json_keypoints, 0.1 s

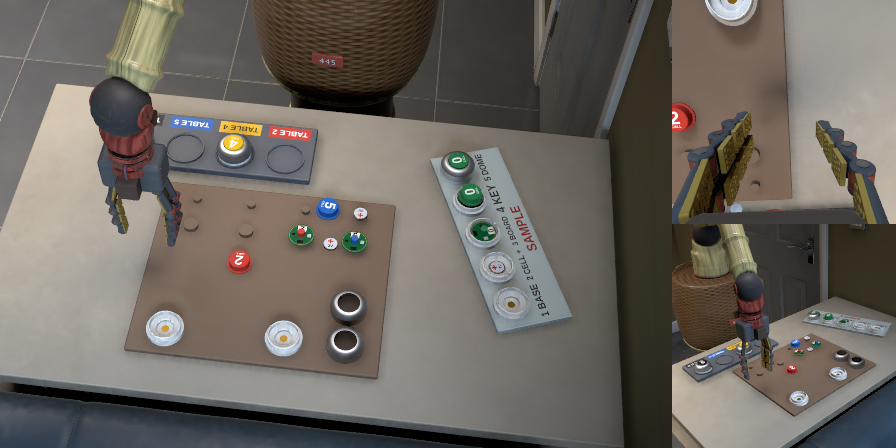R 695 -196 86, -2 0 -100, 6 -100 0, 67. Base. Camera 1612 243 1426, -59 -9 -80, -18 98 2
{"arm": {"points": [696.5, -196.5, 205.7, 692.2, -153.0, 85.8, 697.1, -239.7, 85.7]}, "base": [0.0, 0.0, 0.000]}

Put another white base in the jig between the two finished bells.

{"arm": {"points": [755.4, -170.3, 204.9, 752.2, -126.6, 85.1, 757.1, -213.3, 84.8]}, "base": [0.2, 0.0, 0.000]}
